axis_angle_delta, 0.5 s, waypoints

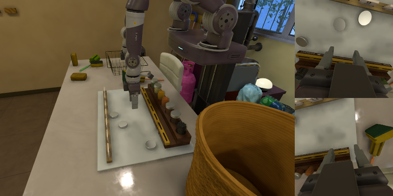R 381 -140 173, 0 0 -100, 0 -100 0, 59. L 401 144 125, 0 0 -100, 0 -100 0, 58. Base. Camera 512 809 582, -22 -81 -54, -97 24 3

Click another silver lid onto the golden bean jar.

right position: 0.0 0.0 0.0; rotation: 0.91 0.42 -0.01 0.1
left position: 9.3 -5.3 -5.3; rotation: -0.14 -0.98 -0.10 0.4
base: 0.0 0.0 0.0
